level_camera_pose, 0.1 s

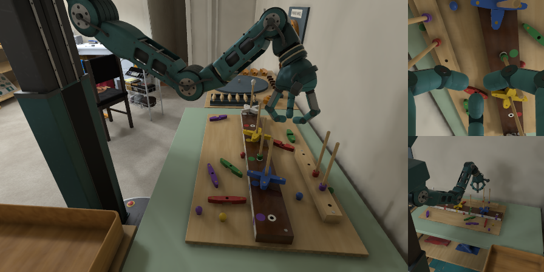R 225 272 533, 4 100 -1, -66 3 75, 20, tips 0 -18 136, 16 9 136, -16 9 137. Base. Camera 476, -1 51 86, 100 1 0
R556568383504600499434503575020t500500500i500500500m500500500 B500500500

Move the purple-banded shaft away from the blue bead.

R566568373512599495442511581020t500500499
